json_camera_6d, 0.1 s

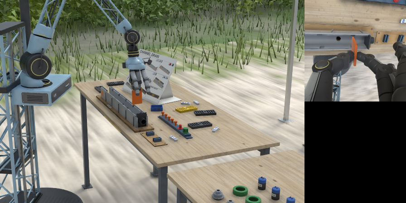R -84 -64 2658, 8 98 17, 38 12 -92, 0, tips 0 -13 175, 30 95 176, 0 10 177, -30 95 176. Base. Camera 925, 0 -96 -30
{"arm": {"position": [-0.084, -0.064, 2.658], "rotation": [0.921, -0.134, 0.365, 0.381, 0.125, -0.916], "gripper": 0.000, "thumb": [0.000, -0.013, 0.175], "index": [0.030, 0.095, 0.176], "middle": [0.000, 0.010, 0.177], "ring": [-0.030, 0.095, 0.176]}, "base": [0.000, 0.000, 0.000]}

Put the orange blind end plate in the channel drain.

{"arm": {"position": [-0.109, -0.087, 2.718], "rotation": [0.921, -0.135, 0.366, 0.383, 0.136, -0.914], "gripper": 0.000, "thumb": [0.000, 0.008, 0.165], "index": [0.030, 0.095, 0.176], "middle": [0.000, -0.021, 0.159], "ring": [-0.030, 0.094, 0.176]}, "base": [0.000, 0.000, 0.000]}
